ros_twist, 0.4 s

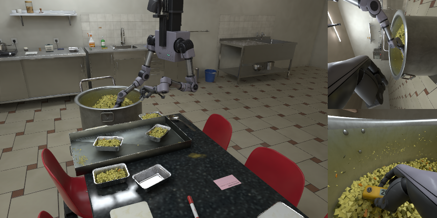R 501 -215 627, 10 57 -82, 97 -25 -6, 15, tips 15 24 125, 22 64 125, 5 45 63, -12 43 56, -28 41 50. L 439 126 934, 77 -31 -56, 18 95 -27, 0, tips 21 -44 80, 20 -47 124, 5 -43 75, -11 -40 66, -27 -38 60. Base. Camera 1424 1615 1599, -59 -71 -40, -77 63 1

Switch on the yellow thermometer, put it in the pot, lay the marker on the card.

right_twist: {linear: {x: -0.009, y: 0.000, z: -0.039}, angular: {x: -0.02, y: 0.01, z: -0.02}}
right_gripper: {position: 0.000}
right_thumb: {thumb_x: -0.001, thumb_y: -0.007, thumb_z: 0.005}
right_index: {index_x: 0.000, index_y: 0.007, index_z: 0.005}
right_middle: {middle_x: 0.000, middle_y: 0.000, middle_z: 0.000}
right_ring: {ring_x: 0.000, ring_y: 0.000, ring_z: 0.000}
right_little: {little_x: 0.000, little_y: 0.000, little_z: 0.000}
left_twist: {linear: {x: 0.000, y: 0.000, z: 0.000}, angular: {x: 0.00, y: 0.00, z: 0.00}}
left_gripper: {position: 0.000}
left_thumb: {thumb_x: 0.000, thumb_y: 0.000, thumb_z: 0.000}
left_index: {index_x: 0.000, index_y: 0.000, index_z: 0.000}
left_middle: {middle_x: 0.000, middle_y: 0.000, middle_z: 0.000}
left_ring: {ring_x: 0.000, ring_y: 0.000, ring_z: 0.000}
left_little: {little_x: 0.000, little_y: 0.000, little_z: 0.000}
cmd_vel: {linear: {x: 0.000, y: 0.000}, angular: {z: 0.000}}
